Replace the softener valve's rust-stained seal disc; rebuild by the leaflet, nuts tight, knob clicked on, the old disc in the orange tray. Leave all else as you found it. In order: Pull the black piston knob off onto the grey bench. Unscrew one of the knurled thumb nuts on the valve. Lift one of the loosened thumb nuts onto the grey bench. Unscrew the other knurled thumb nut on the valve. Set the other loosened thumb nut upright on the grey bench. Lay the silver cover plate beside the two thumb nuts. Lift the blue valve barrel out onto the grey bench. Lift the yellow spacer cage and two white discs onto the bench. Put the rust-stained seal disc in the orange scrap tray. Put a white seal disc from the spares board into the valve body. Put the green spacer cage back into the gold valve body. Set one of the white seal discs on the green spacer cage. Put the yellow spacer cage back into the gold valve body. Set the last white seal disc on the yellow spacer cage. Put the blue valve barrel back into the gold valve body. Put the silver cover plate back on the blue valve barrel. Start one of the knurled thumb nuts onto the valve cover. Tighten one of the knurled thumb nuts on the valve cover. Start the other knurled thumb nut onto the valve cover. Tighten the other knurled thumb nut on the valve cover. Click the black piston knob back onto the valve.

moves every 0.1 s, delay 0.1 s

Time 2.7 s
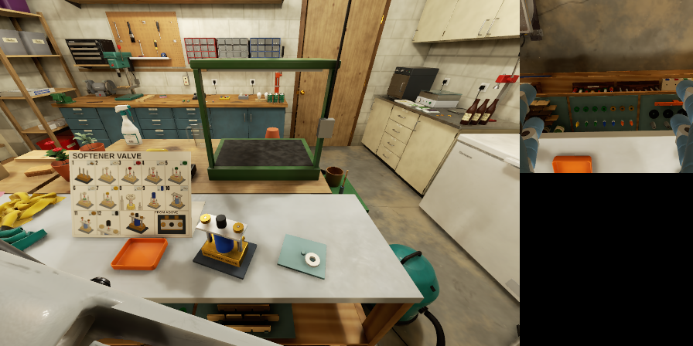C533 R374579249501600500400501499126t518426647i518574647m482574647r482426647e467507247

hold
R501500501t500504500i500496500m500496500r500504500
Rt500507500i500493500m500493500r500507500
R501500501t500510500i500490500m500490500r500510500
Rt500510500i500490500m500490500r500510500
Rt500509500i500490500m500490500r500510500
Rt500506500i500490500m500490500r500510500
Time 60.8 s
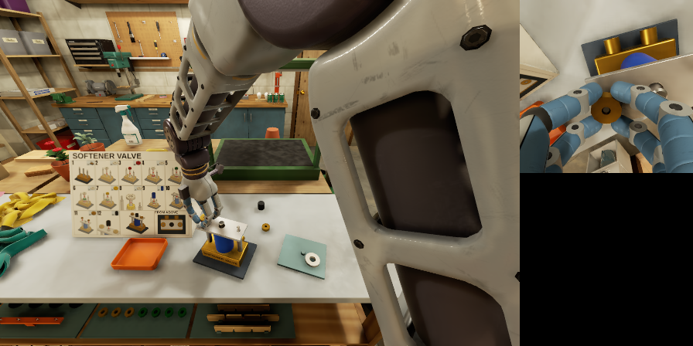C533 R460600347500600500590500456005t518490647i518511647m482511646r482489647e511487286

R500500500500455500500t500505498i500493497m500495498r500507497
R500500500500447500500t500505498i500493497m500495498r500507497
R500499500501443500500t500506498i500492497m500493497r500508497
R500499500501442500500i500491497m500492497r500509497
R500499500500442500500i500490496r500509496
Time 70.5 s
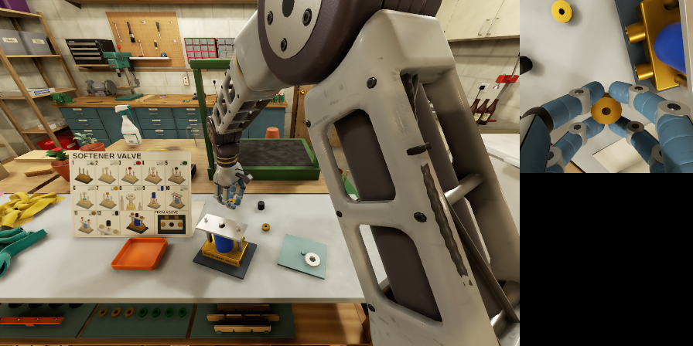C533 R477610373500600499429500430003t519491646i518510647m482509646r482490646e514497306

R507550510501548500500
R504546506500543500500
R502535503500528500500
R501522501501512500500
R500510500
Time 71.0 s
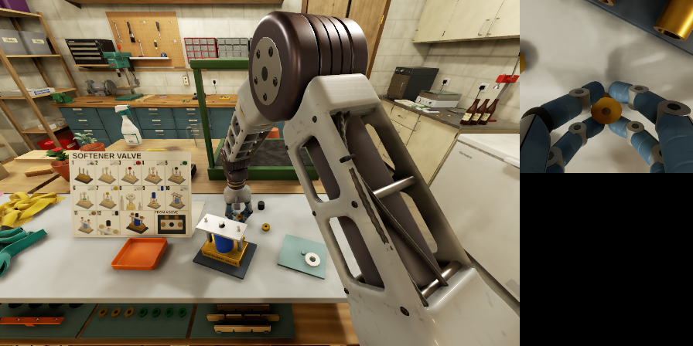C533 R480633377500600499400500492003t519491646i518510647m482509646r482490646e511507315

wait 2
R499502500i501496499m501497499r501503499
Rt500501500i500499500m500499500r500501500
Rt500499500i500501500m500501500r500499500
R500501500
R500494499t500499500i500501500m500502500r500499500
R500484499500502501500t500499500i500501500
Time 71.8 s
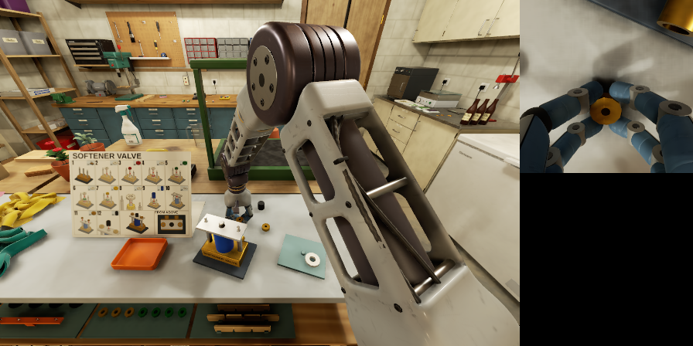C533 R480634377500600500400500493006t519490646i518511647m482510646r482488647e511507315

R499471499500512501500t500497500i500503500m500504500r500497500
R500462499500524500500t499492500i500507500m500507500r500493500
R499458497500532500500t499490500i500510500m500510500r500490500
R499458494499536500500t499489500i500511500m500511500r500489500
R497458491499538500500t500489500i500511500m500512500r500489500
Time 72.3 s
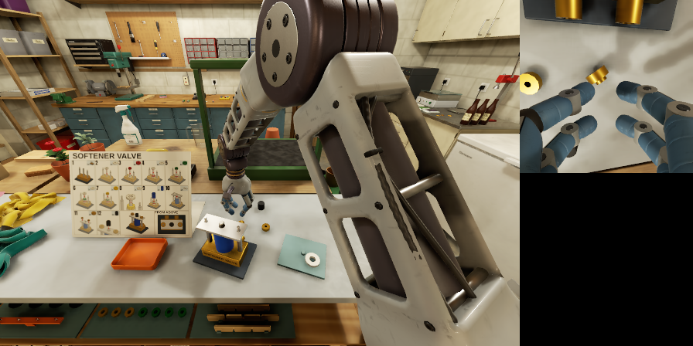C533 R480615375500600500406500535026t518479647i518521647m482520646r482479647e515498307

R497459488500538500500t500489500i500511500m500512500r500488500
R496461483500538500500t500489500i500512500m500512500r500488500
R495463478499538501500t500489500i500512500m500512500r500488500
R493468473499538501500t500489500i500512500m500512500r500488500
R493473468499537500500t500489500i500512500m500512500r500488500
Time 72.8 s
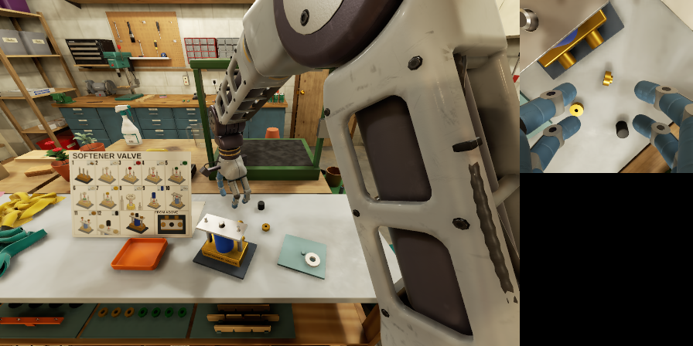C533 R477595365500600500450500587061t518461647i518538647m482538646r482462647e519488293

R492481464499537500500t500490500i500510500m500510500r500490500
R491489461499538500500t500494500m500507500
R491501461500538500500
R492511464500535500500
R495518475499528500500
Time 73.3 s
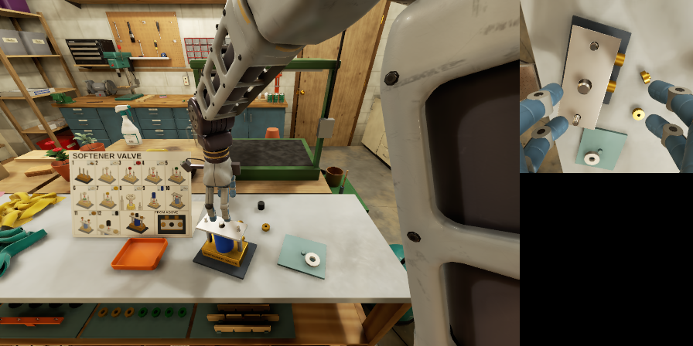C533 R473592346500600501515499599079t518452647i518547647m482548647r482452647e521482280

R497519488499519500500
R499513496500510500500
R500505498500503501500
R500500500
hold
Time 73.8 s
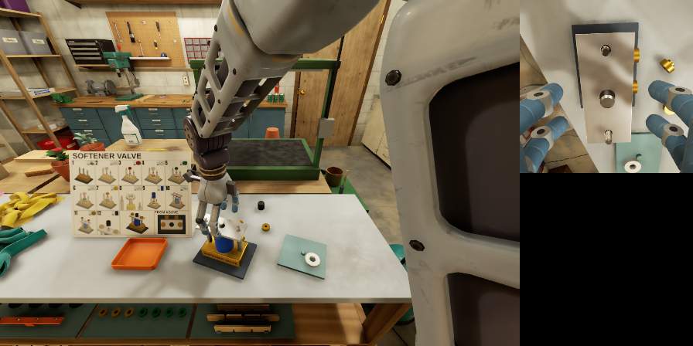C533 R473597343500600500533500595080t518452647i518548647m482548647r482452647e520482280

hold
hold
R502491509500505500500t500504500i500497500m500496500r500503500
R504483520500511500500t500508500i500494500m500493500r500506500
R507484535500517500500t500510500i500490500m500490500r500510500
R509492546500521500500t500510500i500489500m500489500r500511500
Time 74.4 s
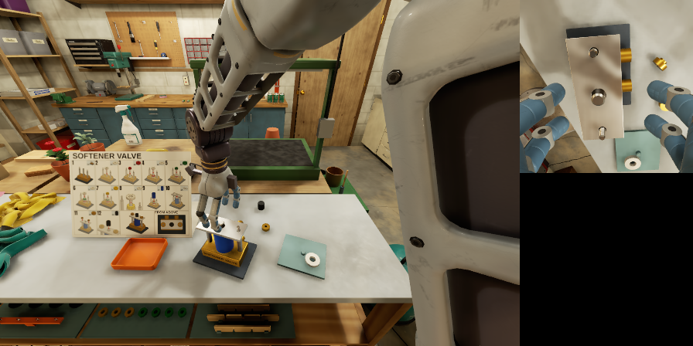C533 R474593348500600500542500591070t518458647i518544647m482544647r482456647e520483283

R511508551500523500500t500510500i500488500m500488500r500512500
R510523547500523500500t500502500i500496500m500496500r500504500
R508539538500523499500t500505499i500493499m500493499r500507499
R506547528500523500500t500502500i500498500m500498500r500502500
R503553518501522500500t500502500i500497500m500497500r500503500
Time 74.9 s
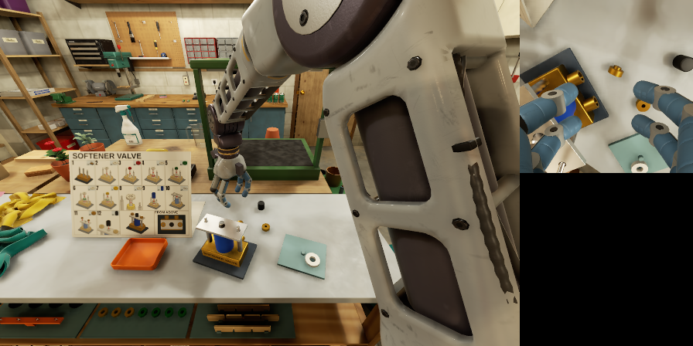C533 R478603371500600499575500566048t518468646i518532647m482531646r482468646e516494302

R502552510501521500500t500504499i500494499m500494499r500506499
R501544504501518500500t500501500i500499500m500499500r500501500
R501532502500513500500i500501500m500501500
R500517500500507500500m500503501
hold
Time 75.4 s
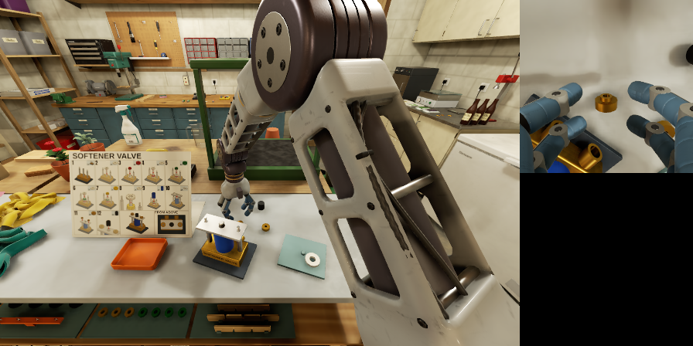C533 R479625375500600499592500540043t518470646i518529646m482529646r482471647e512503311

hold
hold
R500514500t500501500i500498500m500498500r500502500
R500526500t500505500i500495500m500495500r500505500
R500522500m500495500
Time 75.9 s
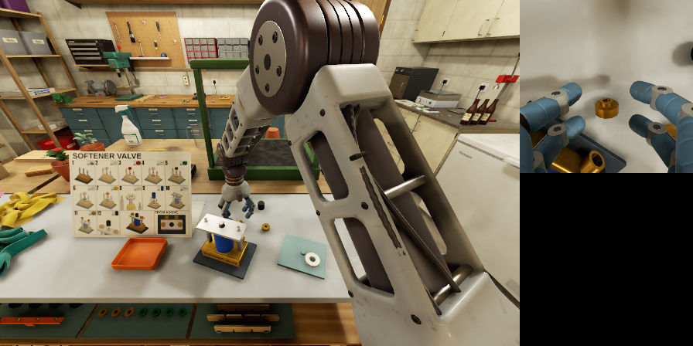C533 R479629375500600500592500539043t518470646i518529646m482530647r482471647e511505314

R500508500t500505500i500495500m500495500r500505500
Rt500505500i500495500m500495500r500505500
Rt500505500i500495500m500495500r500505500
Rt500505500i500495500m500495500r500505500
Rt500505500i500495500m500495500r500505500
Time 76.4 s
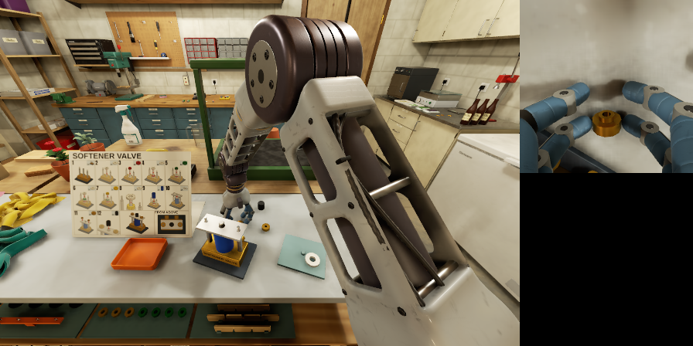C533 R479633375500600500592500539027t518479646i518522646m482522647r482478647e510506314

Rt500505500i500495500m500495500r500501500
Rt500505500i500495500m500500499
Rt500505500i500495500m500500499r500500499
Rt500505500i500495500
Rt500505500i500495500
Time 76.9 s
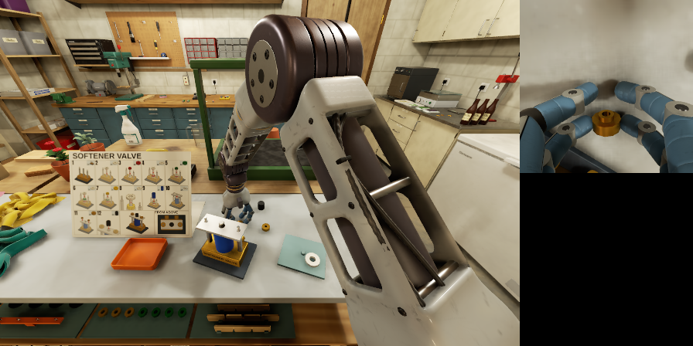C533 R479633375500600500592500539012t518487646i518514647m482521647r482479647e510506314

Rt500504500i500495500
Rt500504500i500495500r500500501
Rt500504500i500495500r500499500
Rt500504500i500495500r500499500
Rt500501499i500498499m500497499r500504499
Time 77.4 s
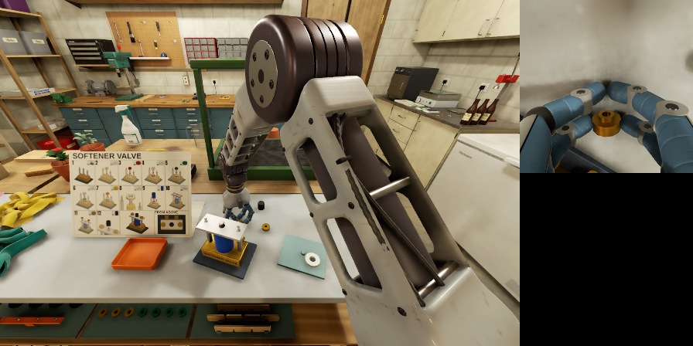C533 R479633375500600500592500539000t518493647i518508647m482521646r482478647e511506314

Rt500505497i500492496m500491497r500511497
Rt500504498i500494497m500493498r500508498
Rt500503499i500495498m500494499
hold
hold
